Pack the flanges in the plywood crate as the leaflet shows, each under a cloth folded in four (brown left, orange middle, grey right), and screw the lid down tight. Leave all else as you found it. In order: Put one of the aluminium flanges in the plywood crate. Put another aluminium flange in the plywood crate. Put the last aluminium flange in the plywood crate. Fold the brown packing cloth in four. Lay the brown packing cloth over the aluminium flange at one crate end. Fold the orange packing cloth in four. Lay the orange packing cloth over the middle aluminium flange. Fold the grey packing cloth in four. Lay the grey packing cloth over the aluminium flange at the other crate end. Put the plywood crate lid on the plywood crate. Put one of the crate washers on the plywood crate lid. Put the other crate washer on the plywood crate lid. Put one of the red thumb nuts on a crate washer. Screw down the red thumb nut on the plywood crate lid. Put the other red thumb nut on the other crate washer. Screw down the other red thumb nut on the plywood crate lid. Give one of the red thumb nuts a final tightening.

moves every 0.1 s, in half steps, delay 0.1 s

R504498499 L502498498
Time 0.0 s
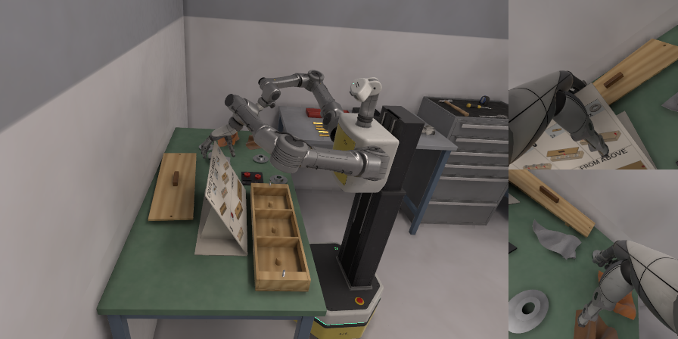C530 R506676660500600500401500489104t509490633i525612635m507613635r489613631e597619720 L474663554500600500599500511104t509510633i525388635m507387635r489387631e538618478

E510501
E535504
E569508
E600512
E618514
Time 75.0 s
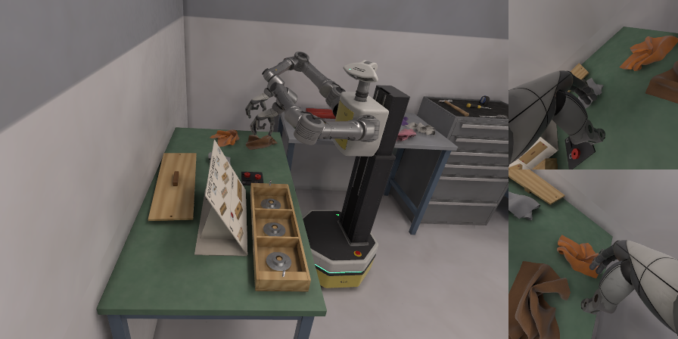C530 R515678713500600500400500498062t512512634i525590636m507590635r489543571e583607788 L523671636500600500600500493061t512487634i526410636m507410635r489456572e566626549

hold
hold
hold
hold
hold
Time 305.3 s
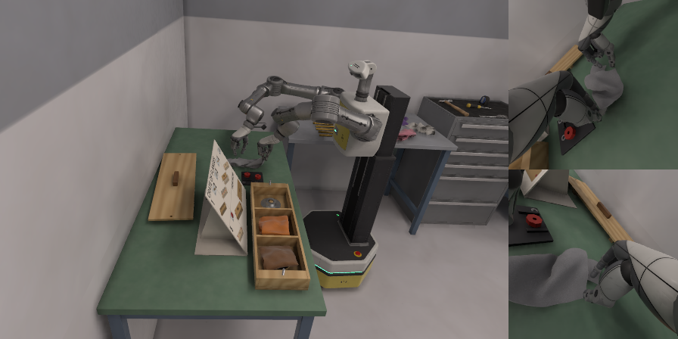C530 R493706640498600499419498441015t515529634i516573636m507547580r489544572e541635737 L527698617500600500600500490000t517457636i519445636m507451567r489453560e578601545

R510510499498506502500 Lt504466485
R508510501498508502500 Lt504466485
R508510501 Lt504466485
R508508501500504502500 Lt504466485
R506508500 Lt504466485
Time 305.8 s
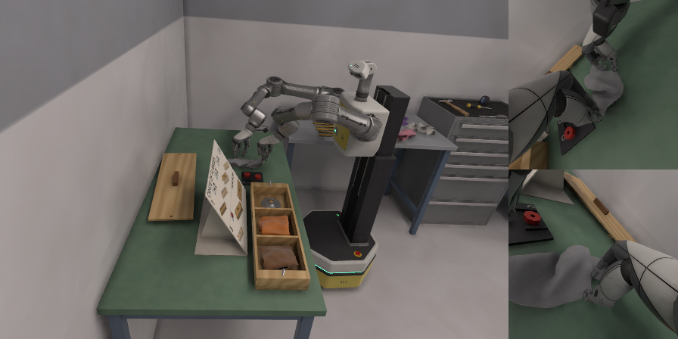C530 R495709640497600498416496446015t515529634i516573636m507547580r489544572e541636736 L527698617500600500600500490000t517457636i519445636m507451567r489453560e578601545

R502506500500502500500 Lt504466485
R502504500 Lt504466485
Lt504466485
Lt504466485
Lt504466485
Lt504466485
Lt504466485
Lt504466485
Lt504466485
R502502502 Lt504466485
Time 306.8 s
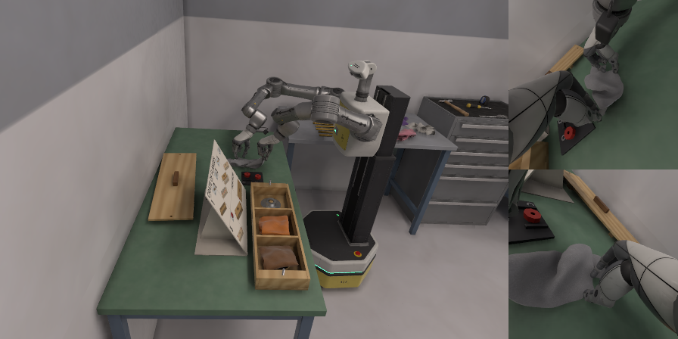C530 R495710640497600498416496447015t515529634i516573636m507547580r489544572e541637736 L527698617500600500600500490000t517457636i519445636m507451567r489453560e578601545

R502504502 Lt504466485
R502506500 Lt504466485
R502506500 Lt504466485
R502506500 Lt504466485
R502504500 Lt504466485
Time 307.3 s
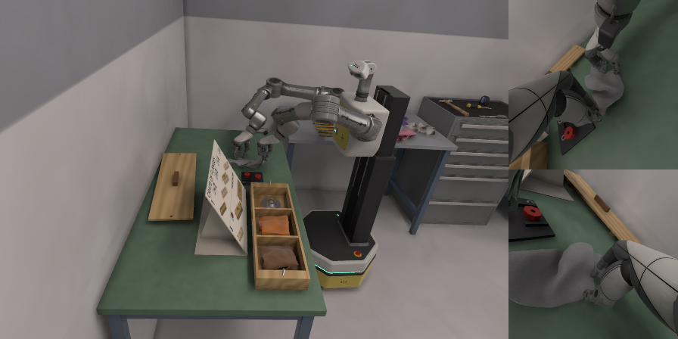C530 R495712640497600498416496447015t515529634i516573636m507547580r489544572e541638736 L527698617500600500600500490000t517457636i519445636m507451567r489453560e578601545

R502502500 Lt504466485
Lt504466485
Lt504466485
Lt504466485
Lt504466485
Ri500499500 Lt504466485
R502504502 Lt504466485
Lt504466485
Lt504466485
R502506500t500500501 Lt504466485
Lt504466485
R502506500500500502500 Lt504466485
Lt504466485
Lt504466485
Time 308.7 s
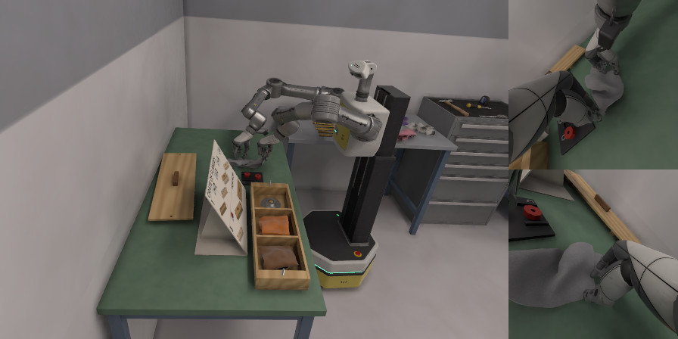C530 R495712640497600498416496447015t515529635i517572636m507547580r489544572e541638735 L527698617500600500600500490000t517457636i519445636m507451567r489453560e578601545

R502506502t501503500i500498500 Lt504466485
Rt501506500i500494500 Lt504466485
Rt501506500 Lt504466485
Rt501506500i500494500 Lt504466485
R502506500t501506500i501494500 Lt504466485
Rt501506500i501494500 Lt504466485
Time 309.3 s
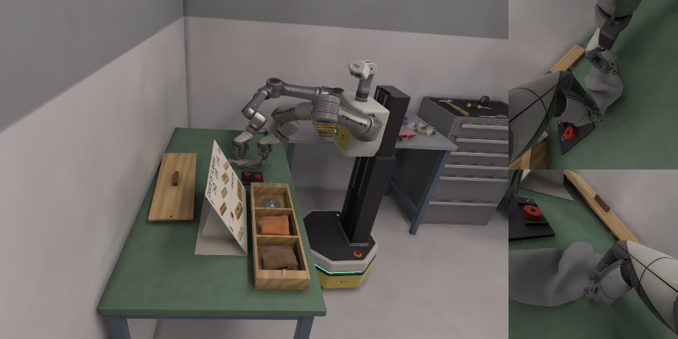C530 R495712640497600498416496447006t516534635i517566636m507547580r489544572e541638736 L527698617500600500600500490000t517457636i519445636m507451567r489453560e578601545

Rt501506500i501494500 Lt504466485
Rt501506500i501494500 Lt504466485
Rt501505500i501494500 Lt504466485
Rt501505500i501493499 Lt504466485
Rt501506500i501493498 Lt504466485
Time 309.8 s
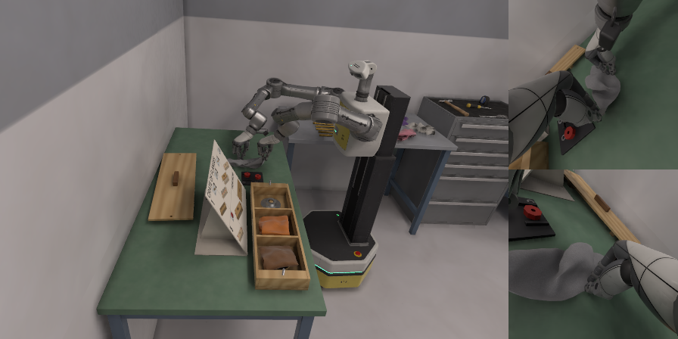C530 R495712640497600498416496447000t517543635i518557636m507547580r489544572e541638736 L527698617500600500600500490000t517457636i519445636m507451567r489453560e578601545

Rt501506500 Lt504466485
Rt501506499i500497499 Lt504466485
Rt502515495i502486495m500500498r500500498 Lt504466485
Rt503525489i504475489m500500496r500500497 Lt504466485
Rt504531485i506468484r500500497 Lt504466485
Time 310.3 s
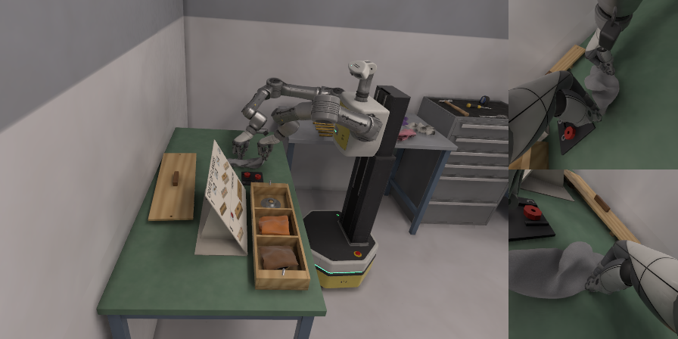C530 R495712640497600498416496447000t518545635i518556636m507547579r489544570e541638736 L527698617500600500600500490000t517457636i519445636m507451567r489453560e578601545

Rt504531485m500500497r500500497 Lt504466485
Rt504530486m500500497r500500497 Lt504466485
Rt504530486m500500497r500500497 Lt504466485
Rt504530486m500500497r500500497 Lt504466485
Rt504530486m500500497r500501497 Lt504466485
Rt504530486m500500497r500501497 Lt504466485
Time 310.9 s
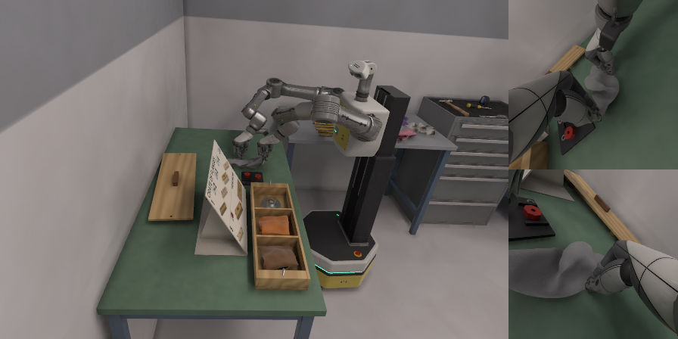C530 R495712640496600498416496447000t518546635i518555636m507547573r489544565e541638736 L527698617500600500600500490000t517457636i519445636m507451567r489453560e578601545

Rt504530486m500500497r500501497 Lt504466485
Rt504530486m500500497 Lt504466485
Rt504530486m500501497r500501498 Lt504466485
Rt504530486r500501499 Lt504466485
Rt504530486m500501499r500502499 Lt504466485
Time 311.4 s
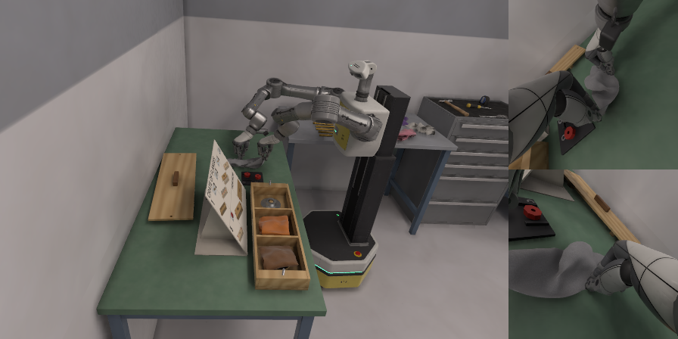C530 R495712640496600498416496447000t518546635i518555636m507548568r489546561e541638736 L527698617500600500600500490000t517457636i519445636m507451567r489453560e578601545

Rt504530486 Lt504466485
Rt504530486 Lt504466485
Rt504530486 Lt504466485
Rt504530486 Lt504466485
Rt504530486 Lt504466485
Rt504530486 Lt504466485
Rt504530486 Lt504466485
Rt504530486 Lt504466485
Rt504530486 Lt504466485
Rt504530486 Lt504466485
Rt504530486 Lt504466485
Rt504530486 Lt504466485
Rt504530486 Lt504466485
Rt504530486 Lt504466485
Rt504530486 Lt504466485
Rt504530486 Lt504466485
Rt504530486 Lt504466485
Rt504530486 Lt504466485
Rt504530486 Lt504466485
Rt504530486 Lt504466485
Rt504530486 Lt504466485
Rt504530486 Lt504466485
Rt504530486 Lt504466485
Rt504530486 Lt504466485
Rt504530486 Lt504466485
Rt504530486 Lt504466485
Rt504530486 Lt504466485
Rt504530486 Lt504466485
Rt504530486 Lt504466485
Rt504530486 Lt504466485
Rt504530486 Lt504466485
Rt504530486 Lt504466485
Rt504530486 Lt504466485
Rt504530486 Lt504466485
Rt504530486 Lt504466485
Rt504530486 Lt504466485
Rt504530486 Lt504466485
Rt504530486 Lt504466485
Rt504530486 Lt504466485
Rt504530486 Lt504466485
Rt504530486 Lt504466485
R502498502t504530486 Lt504466485
Rt504530486 Lt504466485
R504496502t504530486 Lt504466485
R504490502t504530486 Lt504466485
R504484504t504530486 Lt504466485
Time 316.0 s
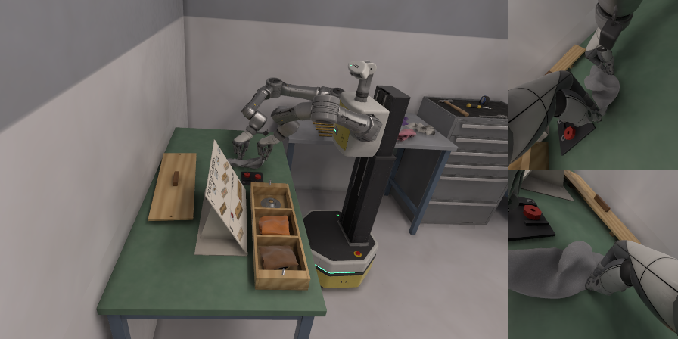C530 R495712640497600498416496447000t518546635i518555636m507548568r489547560e541637736 L527698617500600500600500490000t517457636i519445636m507451567r489453560e578601545

R506480504t504530486 Lt504466485
R506478504t504530486 Lt504466485
R506478504t504530486 Lt504466485
R504478504500502498500t501505497i501495498m500500501r500499501 Lt504466485
R504482504t501503498i501497499m500499503r500498503 Lt504466485
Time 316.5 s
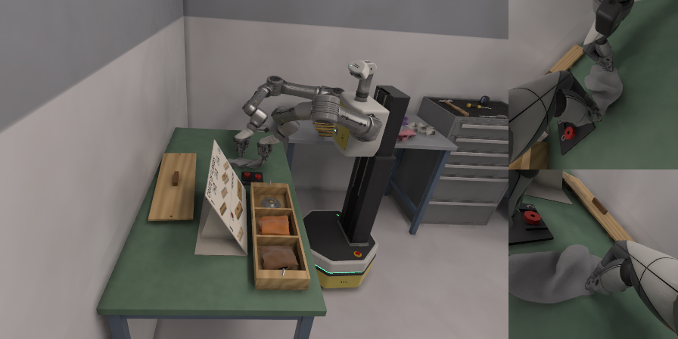C530 R496707641497600498415496447000t518546635i518555636m507548568r489547560e541634738 L527698617500600500600500490000t517457636i519445636m507451567r489453560e578601545

R504486504t501502498i501498499m500499505r500498505 Lt504466485
R504488504t501504498i501496499m500499505 Lt504466485
Lt504466485
Lt504466485
Lt504466485
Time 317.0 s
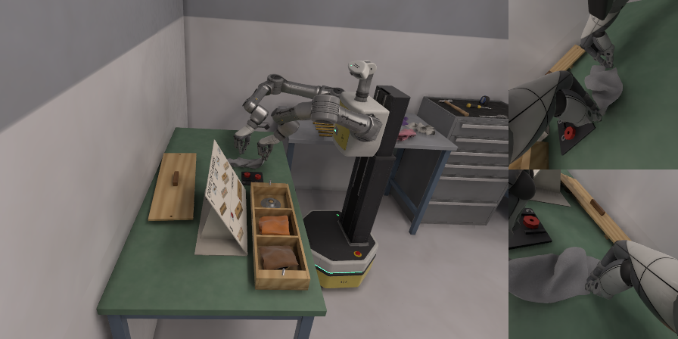C530 R497704642497600498415497447000t517544634i519556636m507547574r489545565e541633738 L527698617500600500600500490000t517457636i519445636m507451567r489453560e578601545

Lt504466485
Lt504466485
R502496504t501502499i500499499r500500501 L502494502t504466485
R501492510t499493500i499509501m500500503r500499503 L498488504t504466485
R501488518500502500500t497483500i498518501m500500506r500499505 L494476506500502500500t504466485
R500484526t497481500i498524501r500499505 L492466505500504500500t504466485
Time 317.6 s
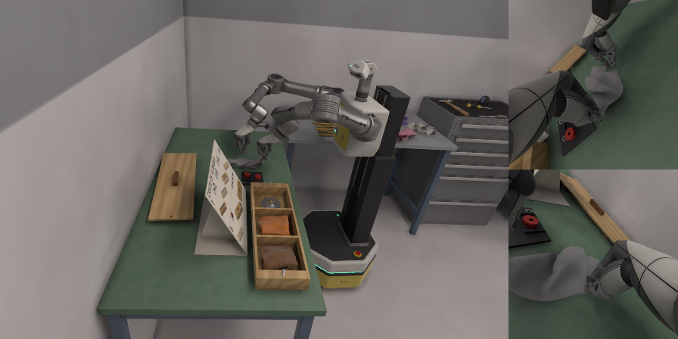C530 R496703644497600498415497448001t516537634i518562637m507547577r489544568e542632740 L526696618500600500599500490000t517457636i519445636m507451567r489453560e579600545

R500478534500502500500i498518499 L490458507500504500500t504466485
R499474542502504498500t499494500i499509499 L485450509500506500500t504466485
R499472546502506498500i499502499 L481442511500506500500t504466485
R501472546 L483440511500506500500t504466485
R499472546500504498500t500501500i500499500 L483442511500508500500t504466485
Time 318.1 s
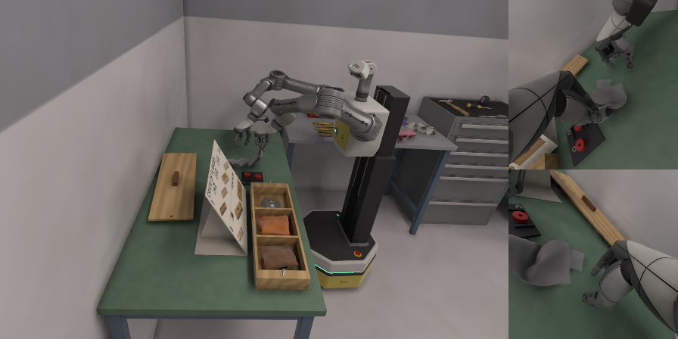C530 R496697655498600499413498451023t514523634i516578636m507547580r489543571e546628749 L522682620500600500599500484000t517457636i519445636m507451567r489453560e582595545

R499472546500506498500 L481444511500508500500t504466485e508484504
R499472546502506498500 L481446513500506500500t504466485
R501474548502504498500 L481444519502506500500t504466485
R501476548502504498500 L481446521502508500500t504466485
R501480548500506498500 L478448525500510500500t504466485
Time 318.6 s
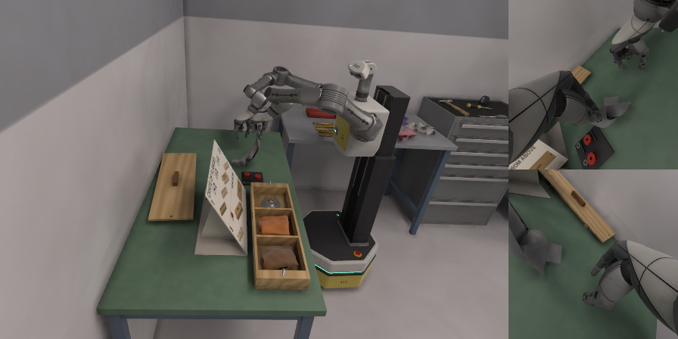C530 R495690667499600500411499455022t514524634i516578636m507547580r489543571e551624759 L516668624500600500597500478000t517457636i519445636m507451567r489453560e584591546

R503482550500506500500t500501500 L478450527500510500500t504466485
R503484552502506500500 L478450529500510500500t504466485
R505484550502508498500 L478452529500510502500t504466485
R505486548500508498500 L478452529502510502500t504466485
R505488550500508500500 L478452527502510500500t504466485e485496523
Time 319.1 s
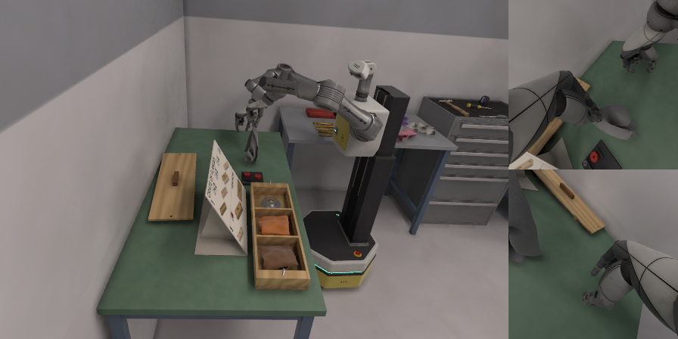C530 R496686681500600500408500461022t514525634i516578636m507547580r489543571e557622769 L510655632500600500595500469000t517457636i519445636m507451567r489453560e581590551

R507488553500506500500 L476452527500510500500t504466485
R507488553500506500500 L478452529500510502500t504466485
R507488551500508500500 L478454529502510502500t504466484
R507488551500508500500 L478456531502510500500t504466484
R505488550500508500500 L478460533500510500500t504466484
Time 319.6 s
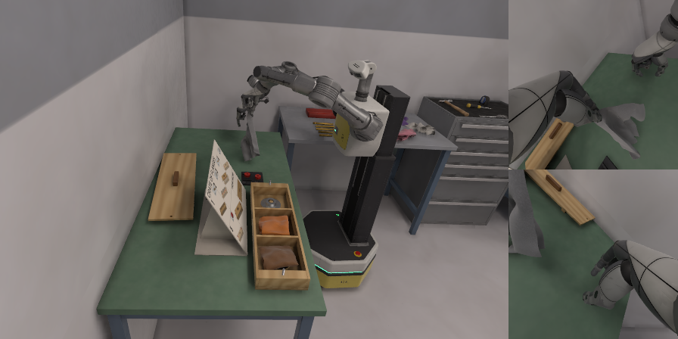C530 R497683695500600500406499467022t514525634i516578636m507547580r489543571e565620779 L503642640501600500592500460000t517457636i519445636m507451567r489453560e576589558

R505490550502508500500 L480466537500510502500t504466485
R507490551502506500500 L479474543500510502500t504466485
R507488551500506500500 L479482547500512500500t504466485
R505488550500508500500e529490522 L479486549502512500500t504466485
R505488550500508498500 L479490551502512502500t504466485
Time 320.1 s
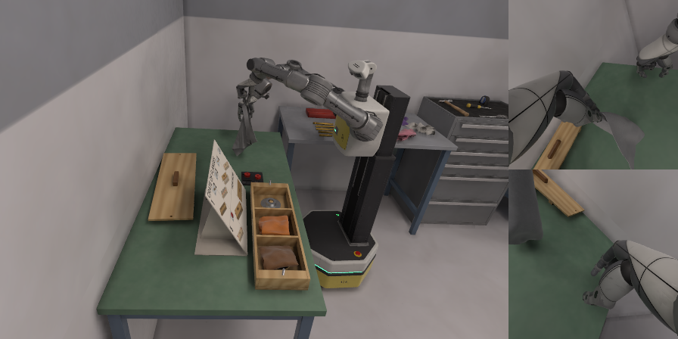C530 R498681710499600500404499474022t514525634i516578636m507547580r489543571e574619786 L497636652501600500587499450000t517457636i519445636m507451567r489453560e570591570

R507486551500508498500 L479492553502512502500t504466485
R507488549500508500500 L481492549500510502500t504466485
R505490540 L485494541500508502500t504466485
R504492530502504500500 L488496531502508502500t504466485e483508539
R503494520502504500500 L491496521t504466485e488508529
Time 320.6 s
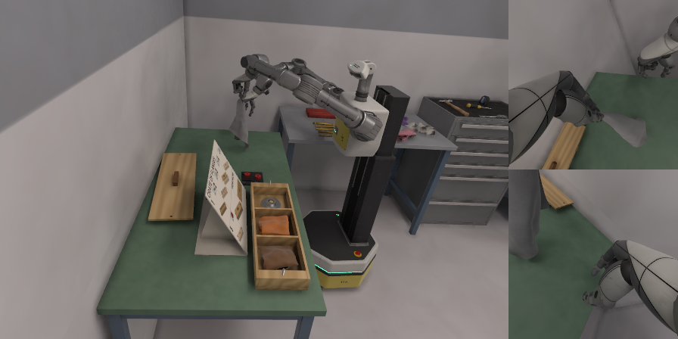C530 R499678722500600500402500479022t514525634i516578636m507547580r489543571e582617792 L491635665500600500582500443000t517457636i519445636m507451567r489453560e564594582

R503494510 L495496512502502500500t504466485
L502498504500502500500t504466485
Lt504466485
Lt504466485
Lt504466485
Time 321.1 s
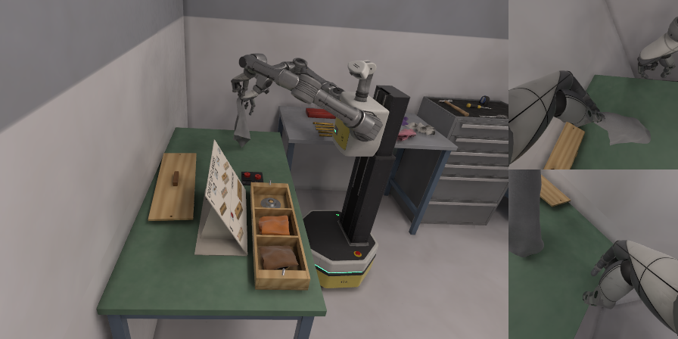C530 R499678723500600500402500480022t514525634i516578636m507547580r489543571e583617792 L490634667500600500581500441000t517457636i519445636m507451567r489453560e564594584

Lt504466485
Lt504466485
L502498496t504466485
Lt504466485
L504498496t504466485
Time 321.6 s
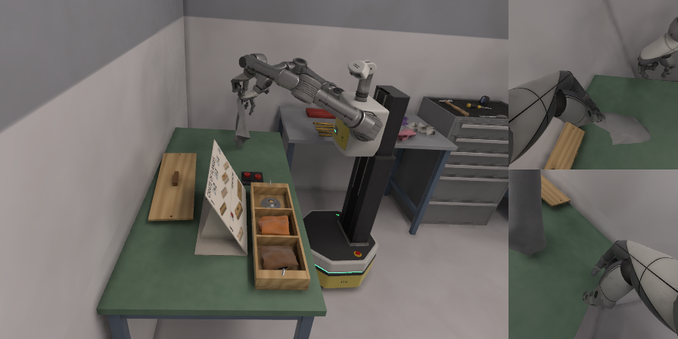C530 R499678723500600500402500480022t514525634i516578636m507547580r489543571e583617792 L490634667500600500581500441000t517457636i519445636m507451567r489453560e564594584

Lt504466485
Lt504466485
Lt504466485
Lt504466485
Lt504466485
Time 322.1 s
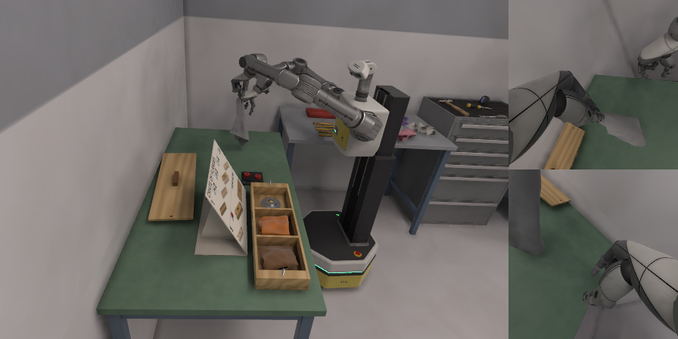C530 R499678723500600500402500480022t514525634i516578636m507547580r489543571e583617792 L490634667500600500581500441000t517457636i519445636m507451567r489453560e564594584

Lt504466485
Lt504466485
Lt504466485
Lt504466485
Lt504466485
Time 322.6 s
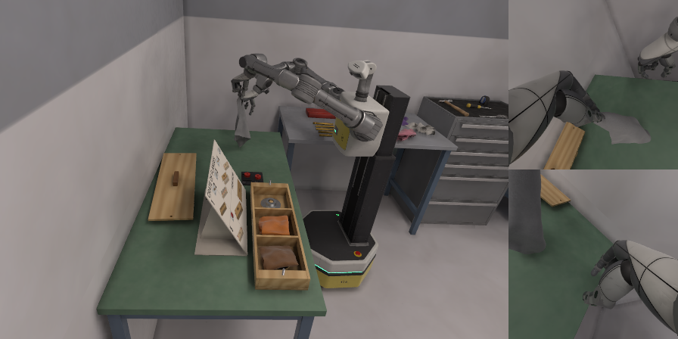C530 R499678723500600500402500480022t514525634i516578636m507547580r489543571e583617792 L490634667500600500581500441000t517457636i519445636m507451567r489453560e564594584

Lt504466485
Lt504466485
Lt504466485
Lt504466485
Lt504466485
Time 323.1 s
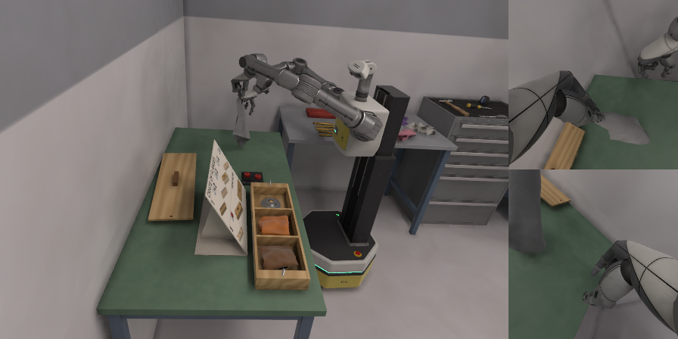C530 R499678723500600500402500480022t514525634i516578636m507547580r489543571e583617792 L490634667500600500581500441000t517457636i519445636m507451567r489453560e564594584

Lt504466485
Lt504466485
Lt504466485
Lt504466485
Lt504466485
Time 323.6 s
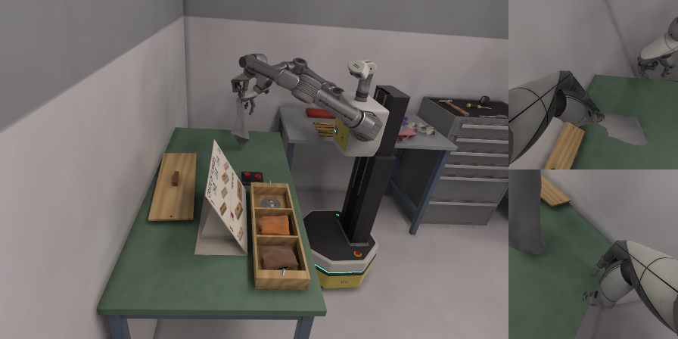C530 R499678723500600500402500480022t514525634i516578636m507547580r489543571e583617792 L490634667500600500581500441000t517457636i519445636m507451567r489453560e564594584

Lt504466485
Lt504466485
Lt504466485
Lt504466485
Lt504466485
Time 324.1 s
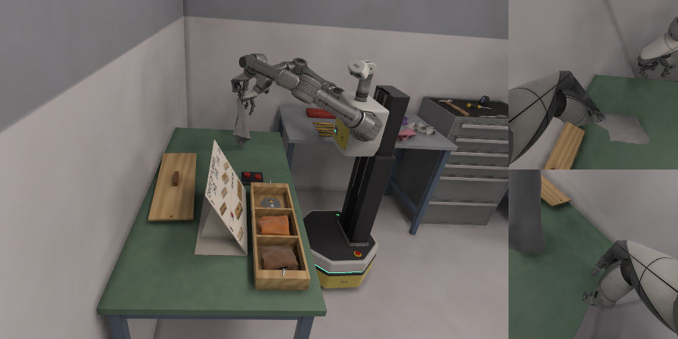C530 R499678723500600500402500480022t514525634i516578636m507547580r489543571e583617792 L490634667500600500581500441000t517457636i519445636m507451567r489453560e564594584

Lt504466485
Lt504466485
L502498496t504466485
L496498494500498500500t504466485
L491496491t504466485
R502498496 L483496489500496500500t504466485
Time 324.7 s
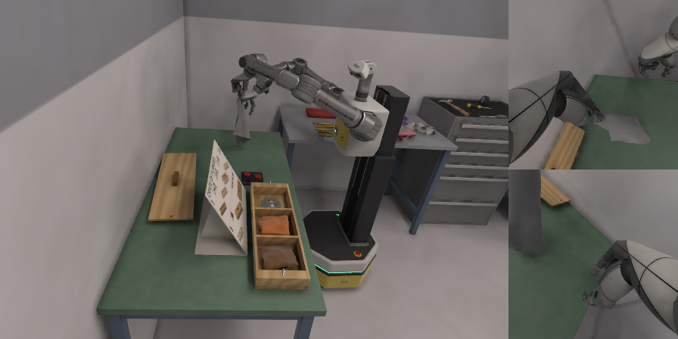C530 R499678723500600500402500480022t514525634i516578636m507547580r489543571e583617792 L489634666500600500582500442000t517457636i519445636m507451567r489453560e563595584

L475496484500494502500t504466485
L467496480500492502500t504466485e485526513
L463494478500490502500t504466485e475546514
L461494478500490502500t504466485e467566520
L465498478500490502500t504466485e464580524
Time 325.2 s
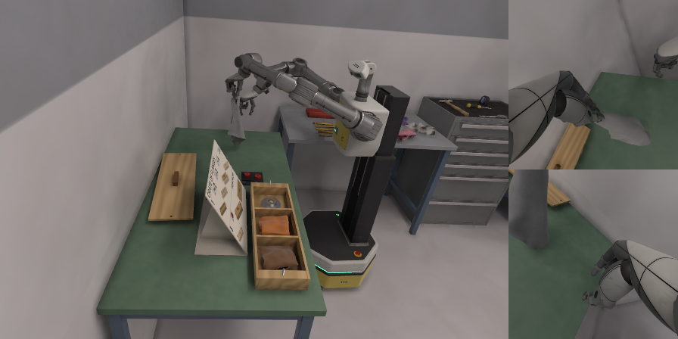C530 R499678723500600500402500480022t514525634i516578636m507547580r489543571e583617792 L481633662500600500585500448000t517457636i519445636m507451567r489453560e559603587

L473504480500490500500t504466485e475560522
L481506485500490500500t504466485
L496508494500498502500t504466485
L512518501500506502500t504466485
L524526508500510502500t504466485
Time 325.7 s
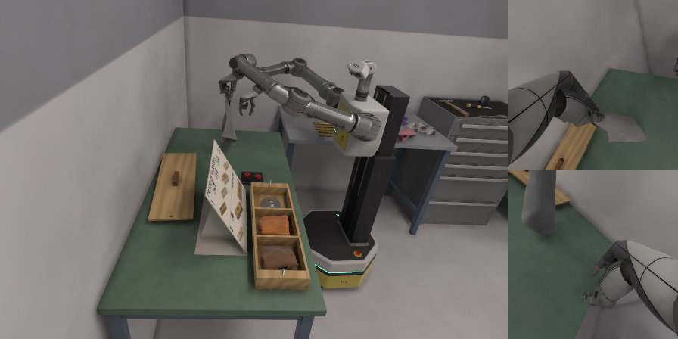C530 R499678723500600500402500480022t514525634i516578636m507547580r489543571e583617792 L475636659500600500588500452000t517457636i519445636m507451567r489453560e556612588

L529530512500510500500t504466485
L533532512500510500500t504466485
L535532514500512500500t504466485
L535530514500512500500t504466485
L535530512500510498500t504466485
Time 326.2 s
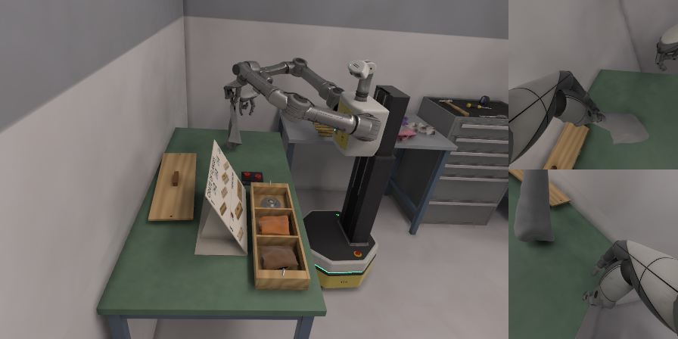C530 R499678723500600500402500480022t514525634i516578636m507547580r489543571e583617792 L483644663499600500583501444000t517457636i519445636m507451567r489453560e555617582

L535532512500510498500t504466485
L535534512502510498500t504466485
L535532510502508500500t504466485
L536532506500508500500t504466485
L534534506500508500500t504466485
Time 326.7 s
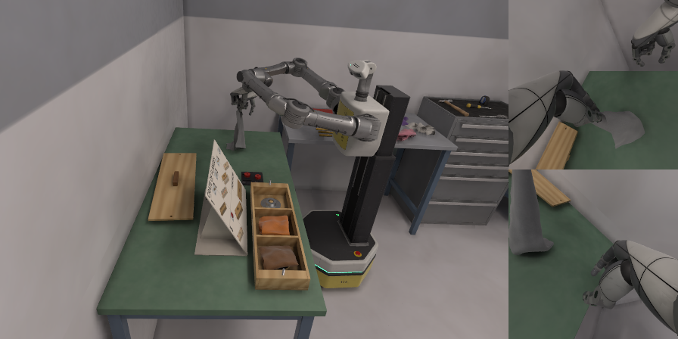C530 R499678723500600500402500480022t514525634i516578636m507547580r489543571e583617792 L492654666499600500578501437000t517457636i519445636m507451567r489453560e555622577

L534534506500506498500t504466485
L536534506500506498500t504466485e501514490
L536534506500506500500t504466485
L536532506500506500500t504466485
L536532506500508498500t504466485
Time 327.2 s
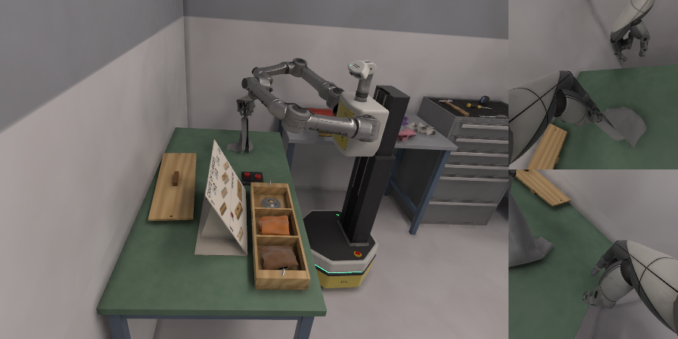C530 R499678723500600500402500480022t514525634i516578636m507547580r489543571e583617792 L500664668499600500574501433000t517457636i519445636m507451567r489453560e556625573

L534534506500508498500t504466485
L534534506502506500500t504466485
L536532506502506500500t504466485
L536534506500506500500t504466485
L534534506500506500500t504466485
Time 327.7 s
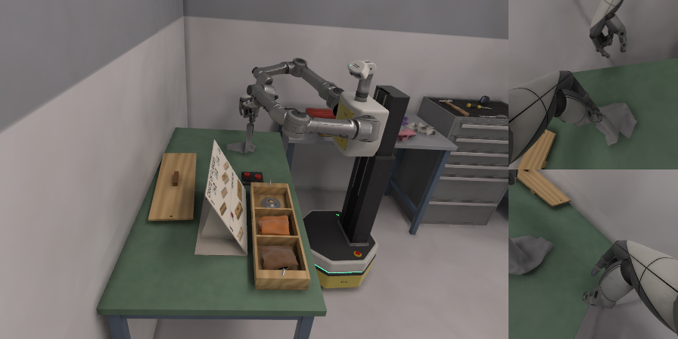C530 R499678723500600500402500480022t514525634i516578636m507547580r489543571e583617792 L509673670499600500570501428000t517457636i519445636m507451567r489453560e556630570

L536534506500508498500t504466485
L536534506500508498500t504466485
L534534506500506500500t504466485
L534534506500506500500t504466485
L536534506500506500500t504466485
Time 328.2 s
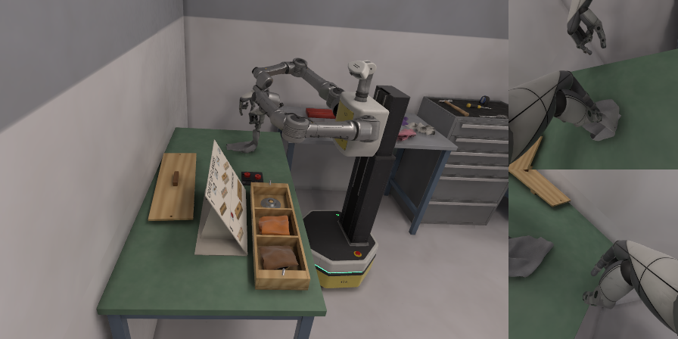C530 R499678723500600500402500480022t514525634i516578636m507547580r489543571e583617792 L518683673499600500565501424000t517457636i519445636m507451567r489453560e556635569

L536534506500506498500t504466485
L536534506500506500500t504466485
L534534506500508500500t504466485
L536534506500508500500t504466485
L536534506500506500500t504466485
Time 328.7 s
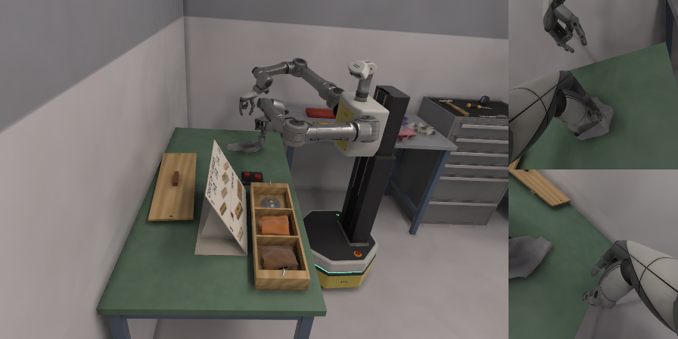C530 R499678723500600500402500480022t514525634i516578636m507547580r489543571e583617792 L527693675500600500560500420000t517457636i519445636m507451567r489453560e556640569

L534532506502506500500t504466485
L530528506502506500500t504466485
L526524504500504500500t504466485
L520518503t504466485
L514512501500502500500t504466485
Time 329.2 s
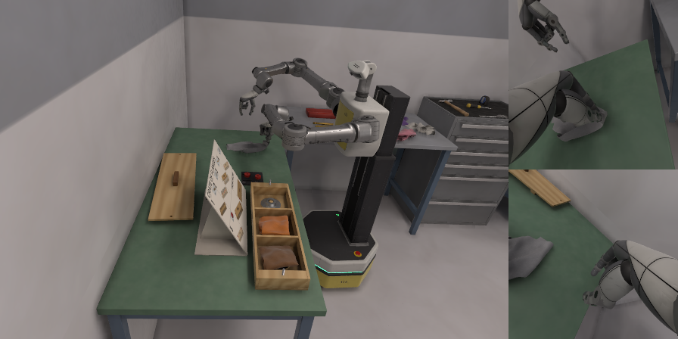C530 R499678723500600500402500480022t514525634i516578636m507547580r489543571e583617792 L534701676500600500557501418000t517457636i519445636m507451567r489453560e555644569

L508504501t504466485
L504500498t504466485
Lt504466485
Lt504466485
Lt504466485
Lt504466485
Lt504466485
Lt504466485
Lt504466485
Lt504466485
Lt504466485
Lt504466485
Lt504466485
R502496494 L503498492500498500500t504466485
R503496490 L503498484500494500500t504466485
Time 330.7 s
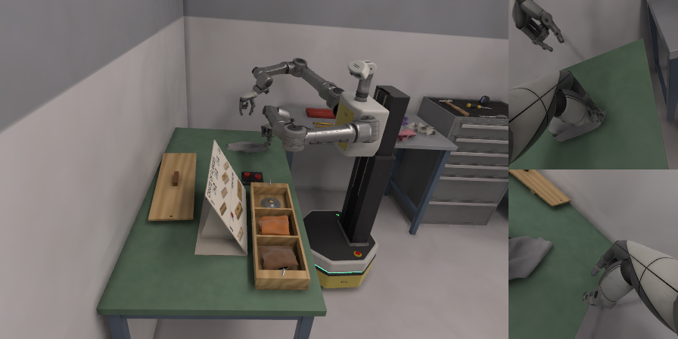C530 R499678723500600500402500480022t514525634i516578636m507547580r489543571e583617792 L535702677500600500556501417000t517457636i519445636m507451567r489453560e556644569

R503498484500498500500 L506496476500490500500t504466485
R503498480500496500500 L506496468500488500500t504466485
R502498476500496500500 L504496462500486500500t504466485
R502498474500496500500 L505496456500482500500t504466485
R502498472500496500500 L507494454500482500500t504466485
